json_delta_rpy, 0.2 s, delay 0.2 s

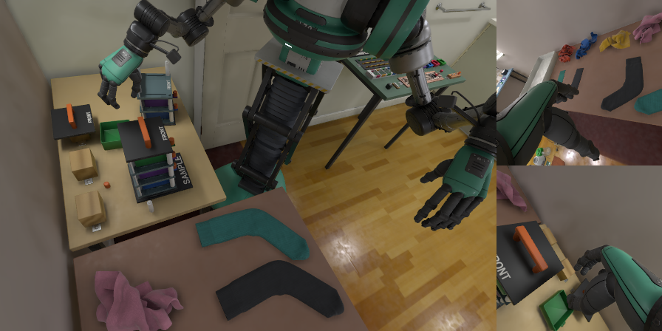R 455 -343 1080, 0 -15 -99, 98 -22 3, 44, tips 14 18 124, 24 76 125, 6 76 125, -10 40 66, -22 39 60. L 380 430 1176, 0 0 -100, -100 0 0, 96, tips 15 12 123, 21 -106 124, 4 -106 126, -13 -107 122, -28 -104 102. Base. Camera 836 139 1599, -58 -14 -80, -45 87 18

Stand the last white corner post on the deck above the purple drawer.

{"right": {"position": {"x": 30.1, "y": 35.2, "z": 1.2}, "rotation": {"roll": -0.6, "pitch": 0.0, "yaw": -4.2}, "grip": 0.46}}
